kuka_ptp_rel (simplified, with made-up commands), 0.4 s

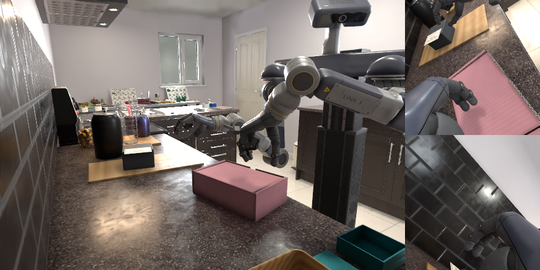R joints 47 0 -39 125 -16 -32 7, 524 -292 146, 78 -28 -56, 56 -8 82, 25, tips 15 27 125, 24 67 125, 6 67 126, -10 40 66, -21 39 60. L joints 32 83 -66 77 100 -85 -39, 513 76 141, -1 4 -100, -9 99 4, 63, tips 15 -8 124, 24 -86 125, 6 -86 125, -10 -41 66, -22 -39 60. Torso joints 575. Base. Camera 1024 493 350, -59 -77 -22, -79 61 -2

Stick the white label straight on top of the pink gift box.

R: PTP_REL {A1 -7.06, A2 6.80, A3 -1.59, A4 -15.59, A5 -46.51, A6 -5.65, A7 49.13}
R: GRIP(24.9)
L: PTP_REL {A1 0.07, A2 -0.01, A3 0.01, A4 0.10, A5 0.01, A6 0.00, A7 0.03}
L: GRIP(62.8)
